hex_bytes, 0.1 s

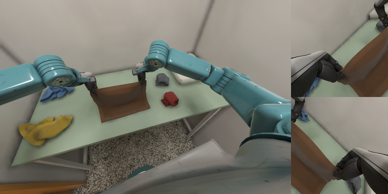R -22 389 405, -5 100 -7, -39 5 92, 0, tips 14 37 125, 21 49 125, 2 48 126. L -246 386 336, 8 100 -4, 20 -5 -98, 0, tips 13 -40 125, 21 -50 125, 5 -50 126. Base. Head -22 52. Camera 1356, 0 79 61, 100 0 0

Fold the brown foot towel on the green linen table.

7F984D8437D78057FFFFF8008008008008008008008008007FD7B984A82980A800FFF800800800800800800800800800800800800800800
